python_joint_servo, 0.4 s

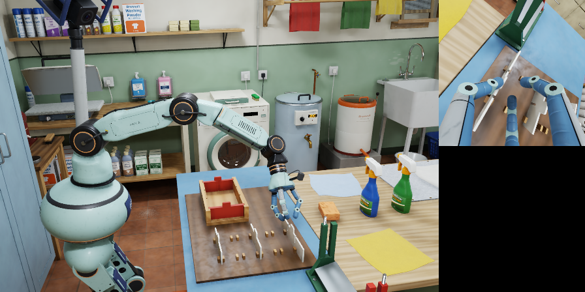R joints 18 63 54 134 -56 9, 624 -365 115, -2 -64 -77, -100 1 2, 34, tips 0 -25 147, 22 13 146, -21 12 147. Torso joints 307. Base. Camera 151 -1335 787, 22 91 -36, 97 -25 -3
arm.servo_j([0.307, 1.097, 0.941, 2.341, -0.972, 0.157])
arm.gripper.move(0.034)
arm.move_thumb(0.000, -0.025, 0.147)
arm.move_index(0.022, 0.013, 0.146)
arm.move_middle(-0.021, 0.012, 0.147)
torso.move(0.307)
base.move(0.000, 0.000, 0.000)

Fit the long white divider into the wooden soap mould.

arm.servo_j([0.308, 1.220, 0.725, 2.381, -1.087, 0.145])
